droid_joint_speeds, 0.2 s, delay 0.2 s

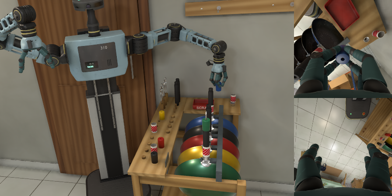R joints 154 59 -118 106 127 -109 -44, 369 -271 494, 0 0 -100, 0 100 0, 112, tips 19 -66 131, 19 66 131, -19 66 131, -19 -66 131. L joints 83 124 -97 92 -87 77 81, 173 667 185, 0 1 -100, -41 91 1, 5, tips 19 10 130, 19 -12 130, -19 -11 130, -19 11 130. Torso joints 732. Base. Camera 1674 -39 847, -90 16 -40, 21 97 -8

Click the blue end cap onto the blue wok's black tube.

[0.00, 0.00, 0.00, 0.01, 0.00, 0.00, 0.00, 0.00, 0.000, 0.000, 0.000, 0.000, 0.000, 0.000, 0.000, 0.000, 0.000, 0.000, 0.000, 0.000, 0.01, -0.26, 0.59, 0.25, 0.08, 0.56, 0.55, 1.00, 0.000, 0.000, 0.000, 0.000, 0.000, 0.000, 0.000, 0.000, 0.000, 0.000, 0.000, 0.000, 0.001, 0.000, 0.000, 0.00]
